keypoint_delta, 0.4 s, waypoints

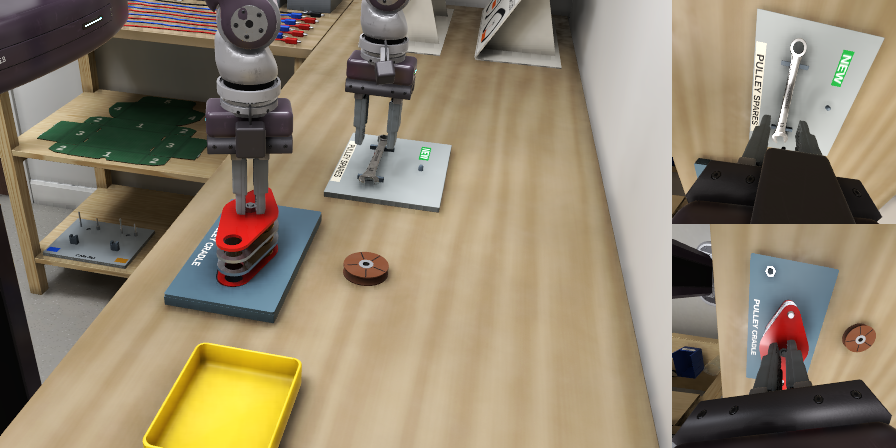R -86 430 757, -1 100 0, 99 1 13, 12. L 78 449 1002, -1 100 0, 98 1 -22, 38. Base. Camera 517, 2 52 86, 100 -4 0

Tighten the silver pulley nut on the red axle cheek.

R500501500518500518481500479 L500500500 B500500500
